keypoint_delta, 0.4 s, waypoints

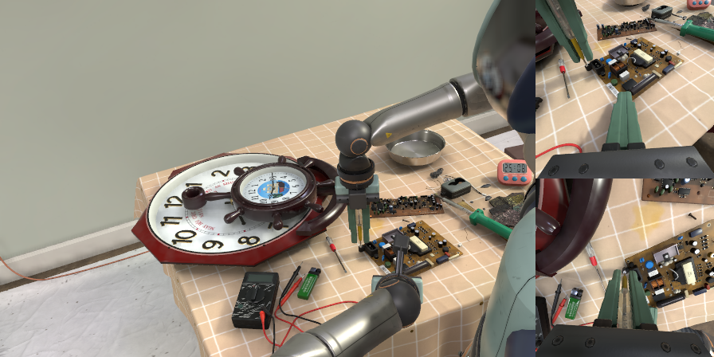R 94 684 816, 1 100 0, 99 -1 -12, 12. L 148 711 717, 17 56 81, 98 0 -20, 0. Camera 1247, -8 53 84, 99 14 0

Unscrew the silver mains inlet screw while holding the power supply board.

R498503500520500480481500518 L499505500499504498499504498
